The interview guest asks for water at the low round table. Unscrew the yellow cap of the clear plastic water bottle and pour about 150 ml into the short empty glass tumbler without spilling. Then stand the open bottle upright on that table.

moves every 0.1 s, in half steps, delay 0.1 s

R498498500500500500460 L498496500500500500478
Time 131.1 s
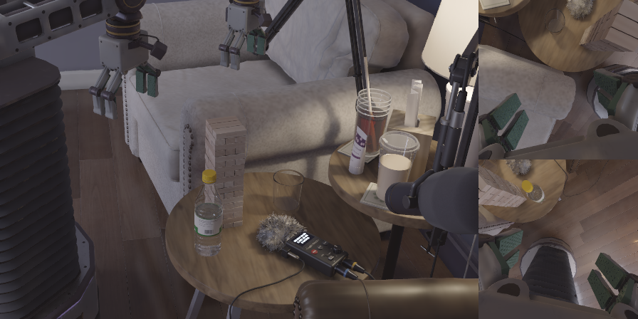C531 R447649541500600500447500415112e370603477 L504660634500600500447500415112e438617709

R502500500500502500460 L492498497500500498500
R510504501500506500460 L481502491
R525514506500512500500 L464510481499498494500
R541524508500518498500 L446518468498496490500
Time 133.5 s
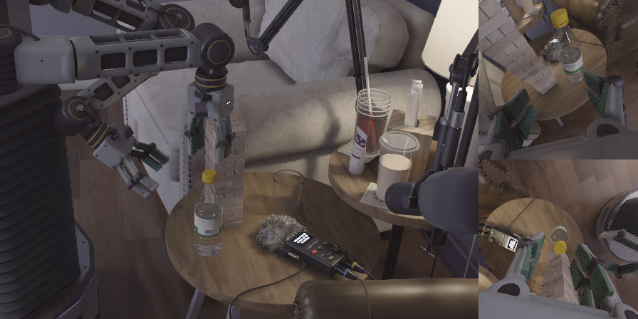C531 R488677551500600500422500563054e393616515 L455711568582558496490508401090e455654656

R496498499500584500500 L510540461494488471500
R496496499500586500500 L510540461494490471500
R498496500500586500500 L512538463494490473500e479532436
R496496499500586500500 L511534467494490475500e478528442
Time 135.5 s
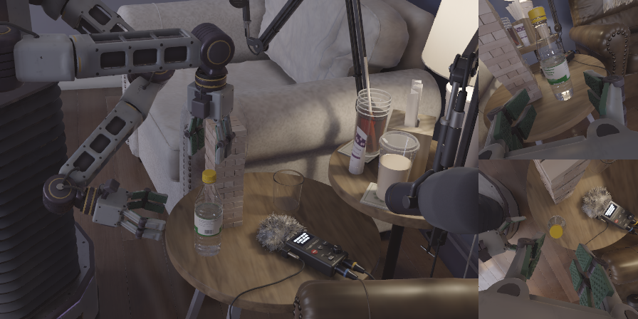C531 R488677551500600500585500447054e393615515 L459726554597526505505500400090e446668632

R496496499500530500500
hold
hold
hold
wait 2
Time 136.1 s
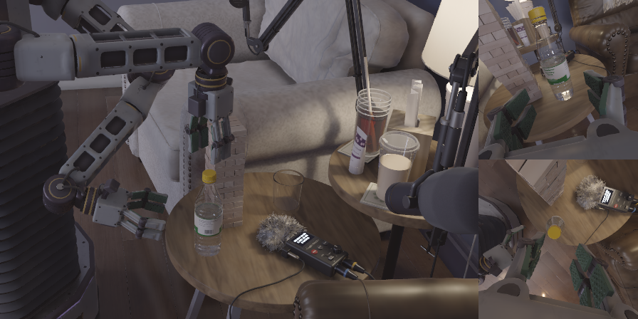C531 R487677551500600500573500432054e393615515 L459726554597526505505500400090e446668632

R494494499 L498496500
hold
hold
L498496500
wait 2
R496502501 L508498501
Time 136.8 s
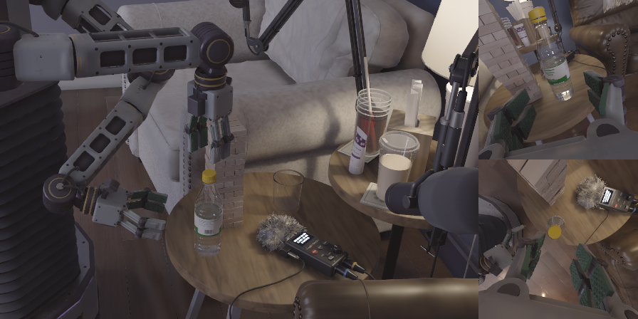C531 R487677550500600500573500432054e393614514 L459725554597526505505500400090e446668632

R495506503500502500500 L518500501
R497516510 L540506504
R498526514500504498500 L558510505
R499536518500504498500 L572510507e514484512
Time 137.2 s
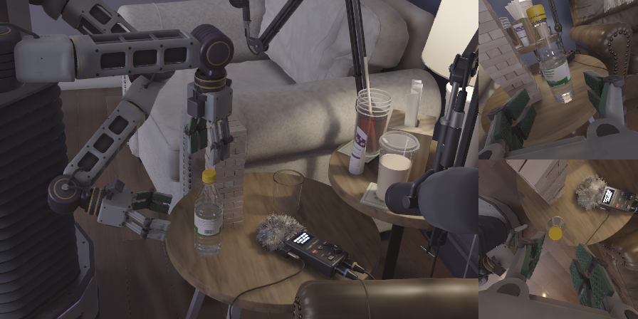C531 R487679551500600500573500432054e393615515 L463726554597526505505500400090e447667633

R499542518500506500500 L576508505
R498540514 L570506504
R497534508 L562504505
R496526501 L550500503
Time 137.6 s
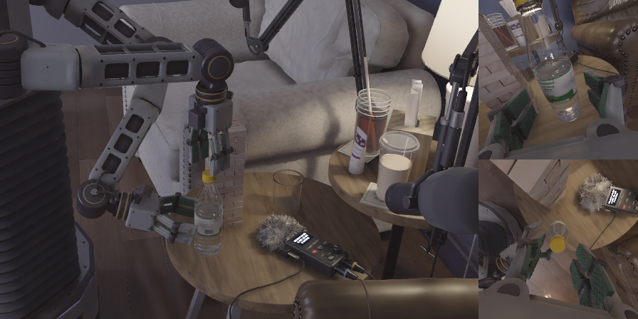C531 R487688555500600500571500429054e394620518 L479729555597526505505500400090e449664636

R496520501 L540498500
R498512500 L526496500
R498506500 L516496502
L506498501e503494496
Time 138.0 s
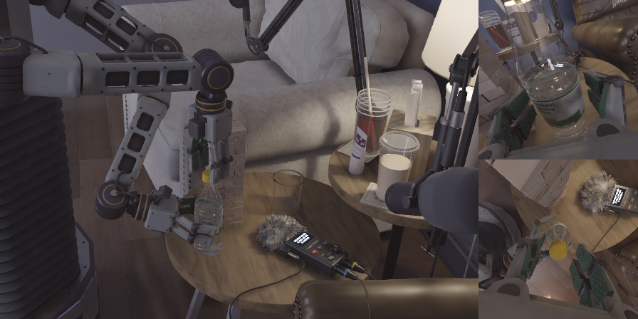C531 R487693555500600500571500429054e394622519 L488729555597526505505500400090e450663637

L502498500
hold
hold
L498496500500498500466
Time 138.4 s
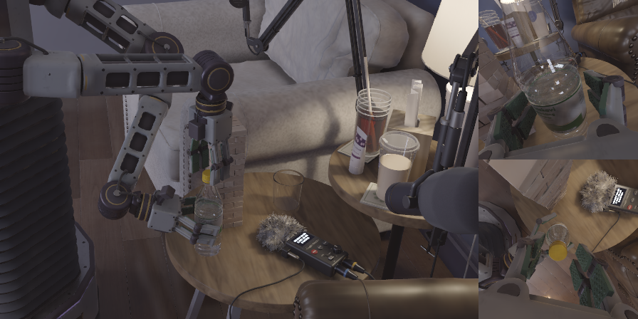C531 R487694556500600500571500429054e394623519 L490730555597526505505500400090e451662637

hold
L498496500
hold
hold
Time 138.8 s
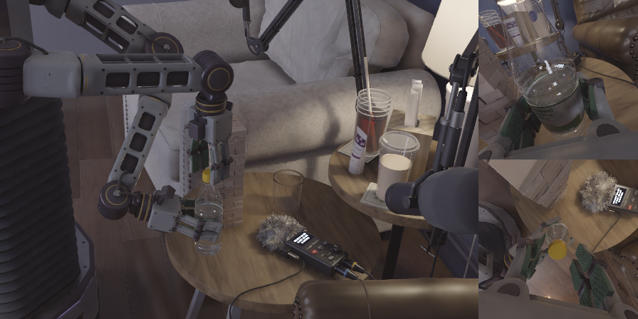C531 R487694556500600500571500429054e394623519 L490730555596526506506500400060e450662637

hold
hold
hold
R495498503500500498466
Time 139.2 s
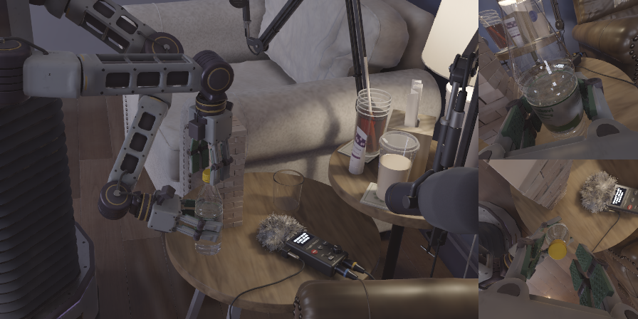C531 R487694555500600500571500429054e394623519 L490730555596526506506499400059e450662637

R497500508
hold
hold
hold
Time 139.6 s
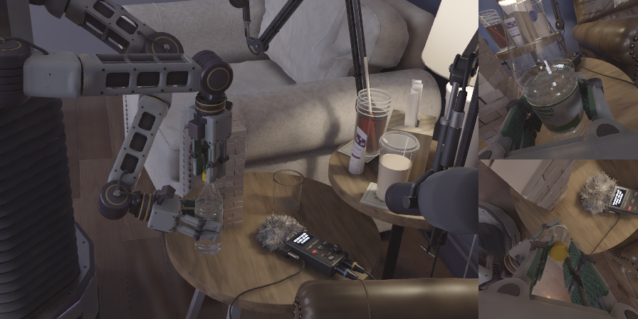C531 R487694556501600500571500429029e394623519 L490730555596526505506499400059e450662637

R496498501500496500500
R496498501500478500500
R496496499500456500500 L498498500502502500500
R496496499500432500500
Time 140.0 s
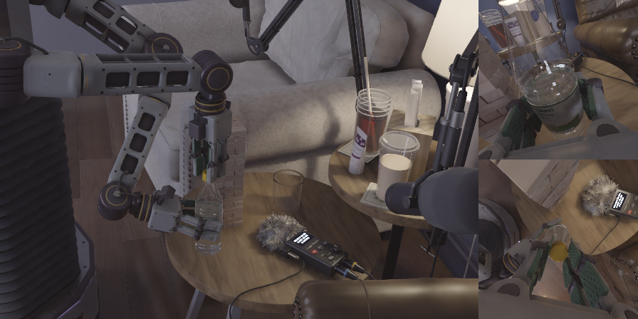C531 R487694557501600500576499435028e394623519 L490730556596525507508499400060e450662637

R496496499500416500500
R496496501500410500500
R496496501500410500500
R496496501500414500500
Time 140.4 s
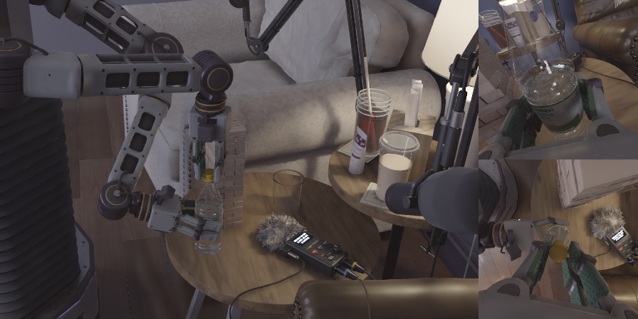C531 R487694556500600500599500489028e394623519 L490730556597525506506499400059e450662637

R496498501500416500500
R496498501500414500500
R496498501500414500500
R496498499500414500500
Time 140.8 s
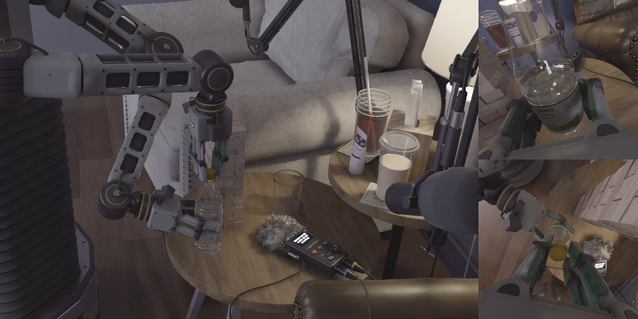C531 R487694556500600500583500555028e394623520 L489729556597525505506499400059e450662637

R496498499500414500500
R496498501500416500500
R496498501500416498500
R496498501500416498500
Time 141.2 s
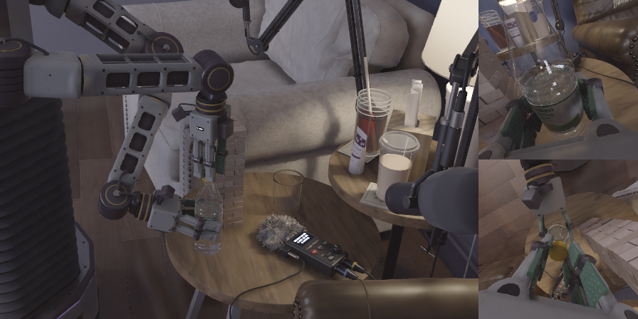C531 R487694557500600500543500590028e394623520 L489729556597525505506499400059e450662637

R496498499500414500500
R496498499500416500500
R496498499500414498500
R496498499500416498500
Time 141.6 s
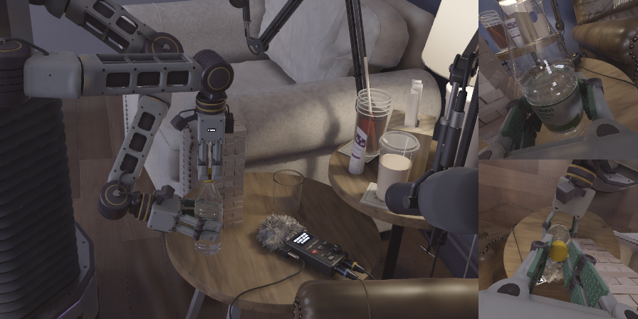C531 R487694556500600500482500598028e394623520 L489729556597525505506499400059e450662637

R498498500500414498500
R498498502500414498500
R498498502500414498500
R498498502500414498500
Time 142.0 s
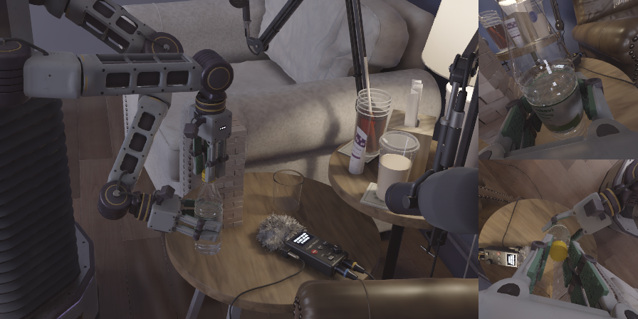C531 R487694556500600500428500569028e394623520 L489729555597525505506499400059e450662637

R498498500500416498500
R496498499500416498500
R496498499500416498500
R498498500502414498500
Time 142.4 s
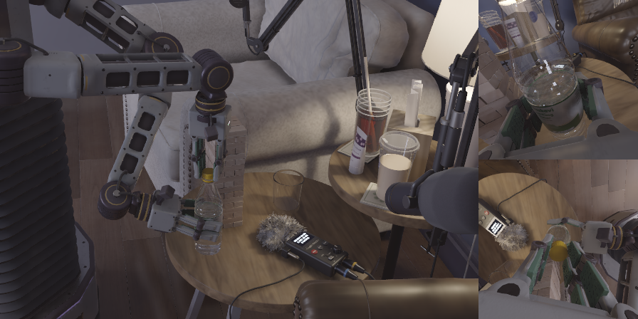C531 R487693556500600500401500515028e394623520 L489729555597525505506499400059e450662637

R498498500502414500500
R498498502500416500500
R498498502500414498500
R496498499502414498500
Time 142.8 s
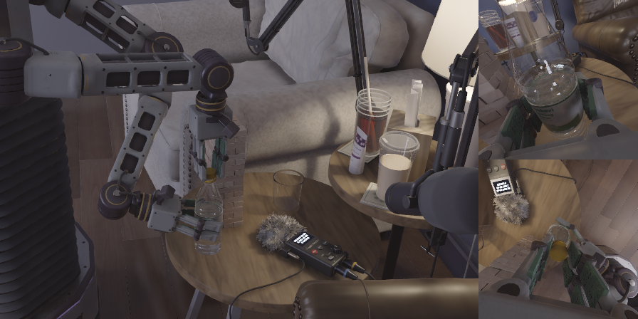C531 R487693557500600499411500455028e394623520 L489730556597526505506499400059e451662637

R496498499502414498500
R498498500502414500500
R498498500500416500500
R496498499500416500500
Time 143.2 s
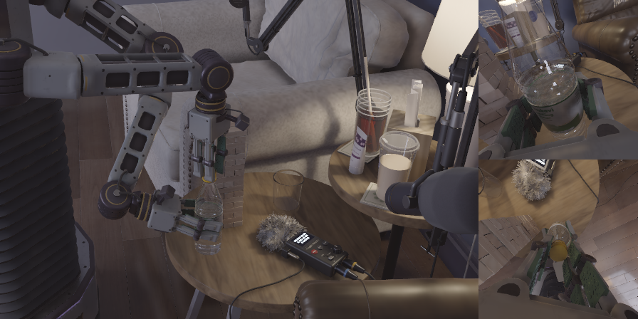C531 R487693557500600500455500411028e394623520 L490730555596526505506499400059e451662637

R496498499500420498500
R498498500500430498500
R498496500500446500500
R496494499500470500500
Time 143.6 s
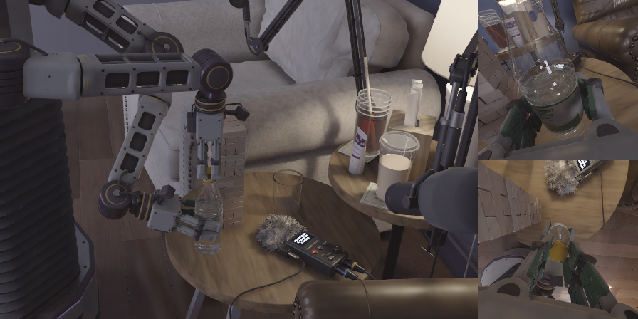C531 R487693557501600500508500400028e394623519 L490730555596526505506499400059e451662637

R496492499
R496488499
R498488500
R498490500
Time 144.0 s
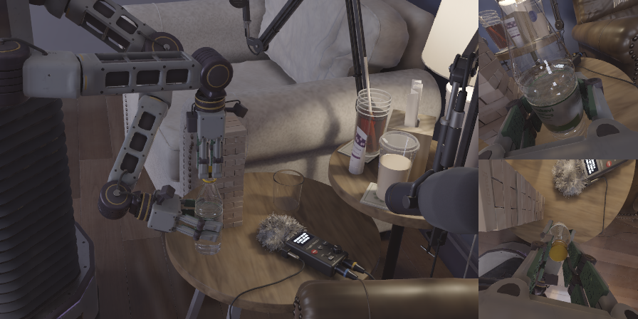C531 R487692557501600500516500401028e394623519 L490730555597526505505500400059e451662637

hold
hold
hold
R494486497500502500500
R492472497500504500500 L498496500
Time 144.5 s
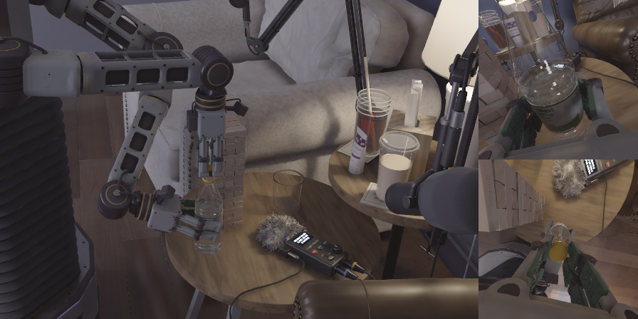C531 R487691557500600500516500401028e394622519 L490730555596526505505500400059e451662637

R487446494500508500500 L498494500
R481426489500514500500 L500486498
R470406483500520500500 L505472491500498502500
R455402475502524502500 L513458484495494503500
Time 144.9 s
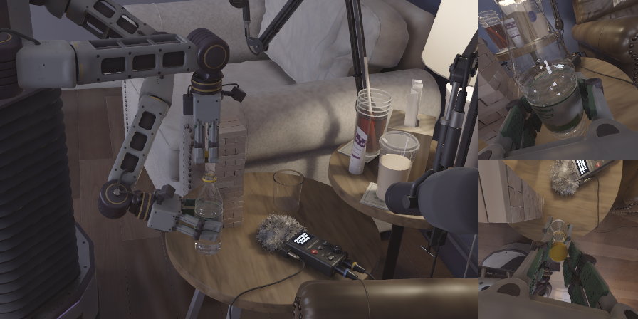C531 R484677555501600500505500400028e392615511 L490728555596527506506500400060e451661637

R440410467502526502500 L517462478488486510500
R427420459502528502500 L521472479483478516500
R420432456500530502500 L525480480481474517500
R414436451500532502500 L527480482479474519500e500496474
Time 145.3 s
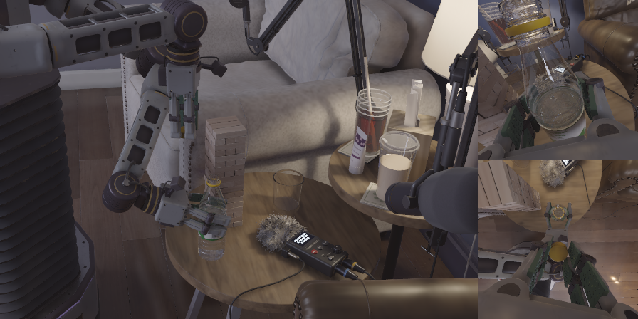C531 R472662548501600500488501401028e386608498 L494722551593535514518493402062e451660635

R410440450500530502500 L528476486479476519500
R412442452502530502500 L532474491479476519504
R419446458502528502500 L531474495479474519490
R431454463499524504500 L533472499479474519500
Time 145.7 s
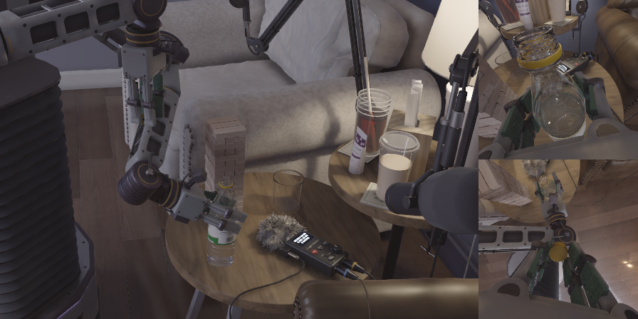C531 R454650538502600500466501406028e373602481 L501719548583551524538483409063e451659632

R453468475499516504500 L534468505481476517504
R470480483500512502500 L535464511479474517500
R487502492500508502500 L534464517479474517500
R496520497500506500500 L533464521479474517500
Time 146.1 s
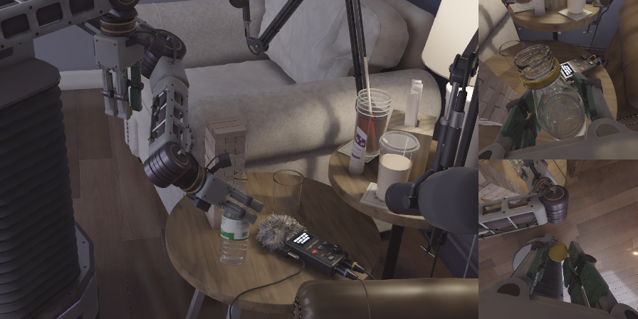C531 R446645533501600500456500410028e365600474 L508713549569565530557477421058e452658631

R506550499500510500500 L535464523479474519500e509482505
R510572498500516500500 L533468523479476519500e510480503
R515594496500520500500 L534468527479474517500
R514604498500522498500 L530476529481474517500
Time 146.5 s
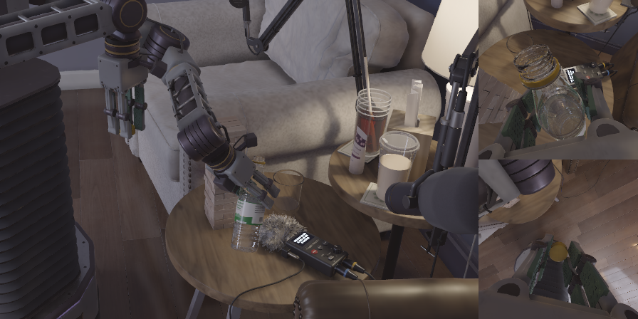C531 R448657532500600500448500415028e366604473 L516707554553579531573476437059e454654633

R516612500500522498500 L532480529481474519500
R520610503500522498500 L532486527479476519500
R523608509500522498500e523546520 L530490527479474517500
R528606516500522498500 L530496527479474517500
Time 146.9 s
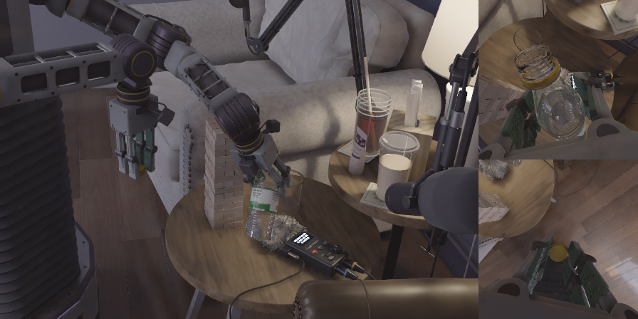C531 R453684533500600500433500425028e370616476 L524704561533590527588480458059e455652634

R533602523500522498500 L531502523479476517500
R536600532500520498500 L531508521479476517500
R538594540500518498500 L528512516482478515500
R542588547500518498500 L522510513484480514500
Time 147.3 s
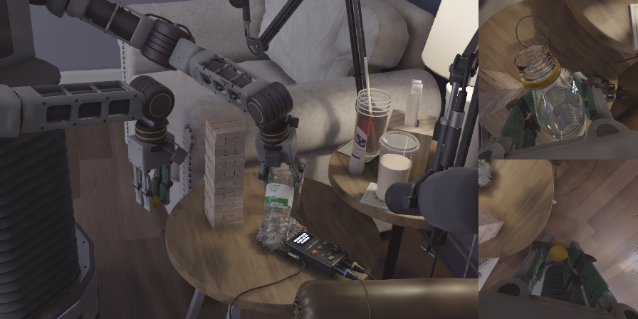C531 R459703538499600500424500435028e376624482 L530706565518596520596487475059e455651633

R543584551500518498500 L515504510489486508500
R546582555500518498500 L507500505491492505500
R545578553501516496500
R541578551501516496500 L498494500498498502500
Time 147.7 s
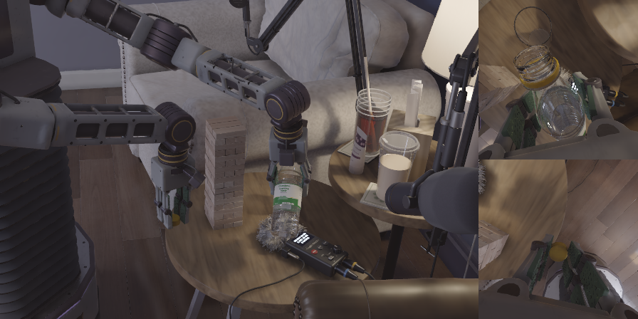C531 R470724550499600501416499446028e386637503 L533709567510598514598492484059e455650631

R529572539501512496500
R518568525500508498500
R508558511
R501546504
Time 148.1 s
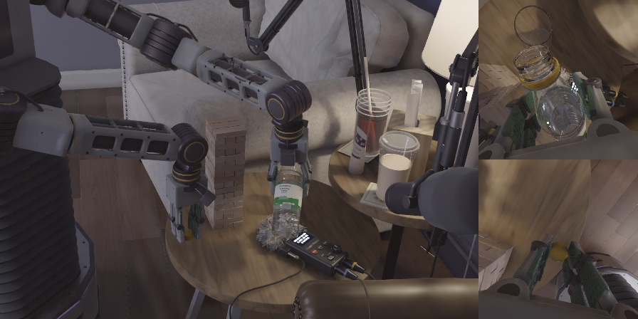C531 R475738556499600501412500452028e388644515 L533709566510599514599492485059e455650630

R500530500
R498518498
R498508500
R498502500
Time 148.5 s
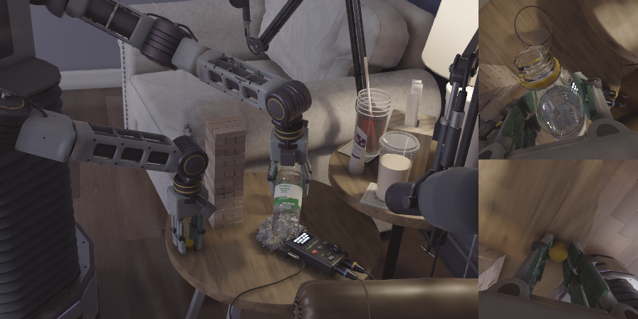C531 R475745556500600501412500452028e388648520 L533709567510599514599492485059e455650630

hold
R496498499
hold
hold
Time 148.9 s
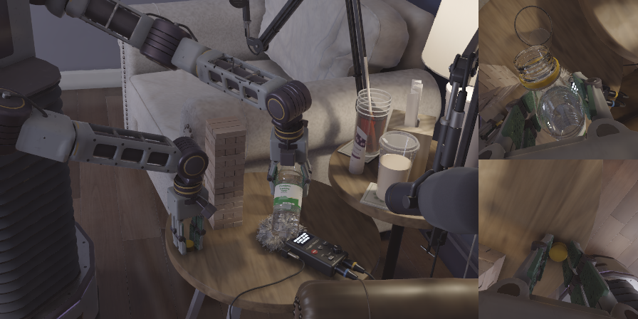C531 R475745556500600501413500452028e388649521 L533709567510599514599492485059e455650630

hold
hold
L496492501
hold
